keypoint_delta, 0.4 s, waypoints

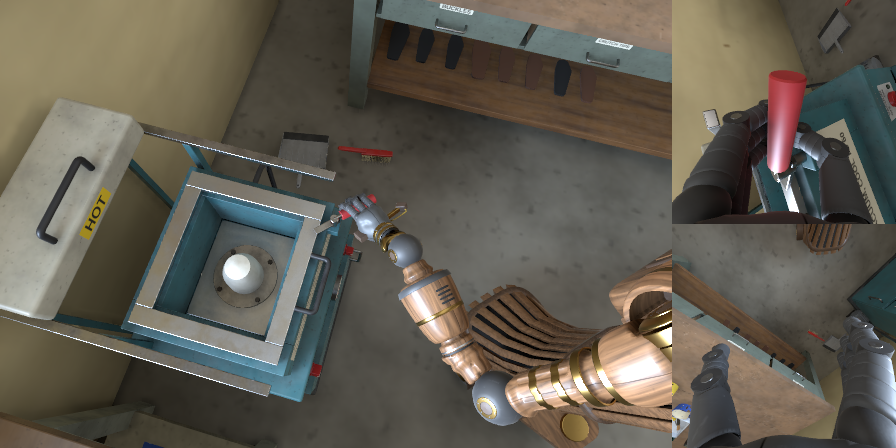R 841 663 647, 0 100 0, -87 0 -49, 126, tips 0 -75 145, 23 74 147, 0 74 147, -23 74 147. L 50 1030 400, -49 56 67, 29 83 -48, 0, tips 0 5 142, 23 1 143, 0 -7 146, -23 -2 144. Camera 1962, 1 95 32, 100 -1 0

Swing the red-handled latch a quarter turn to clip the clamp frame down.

R502500500500500500500500500 L491494461554506524562498532t500483489i500505498m500512495r500510495
